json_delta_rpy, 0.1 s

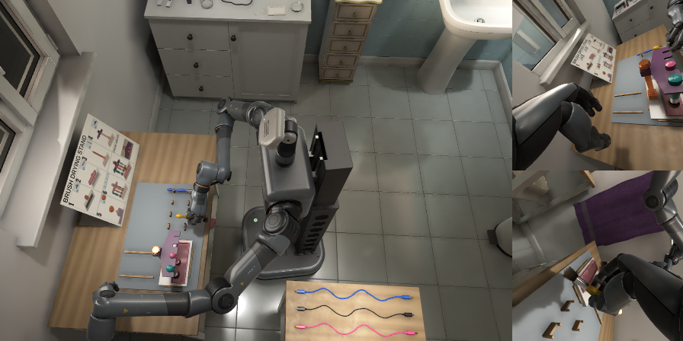R 422 55 123, 54 14 -83, -6 99 13, 12, tips 17 32 124, 25 60 125, 6 61 125, -13 41 58. L 661 374 277, -1 0 -100, -44 90 0, 46, tips 17 -15 124, 26 -78 125, 6 -78 125, -13 -40 66. Base. Camera 204 591 1597, -4 -44 -90, -99 10 -1

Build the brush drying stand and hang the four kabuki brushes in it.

{"right": {"position": {"x": -3.7, "y": 10.4, "z": 2.8}, "rotation": {"roll": 0.9, "pitch": -3.7, "yaw": 1.1}, "grip": 0.00}}
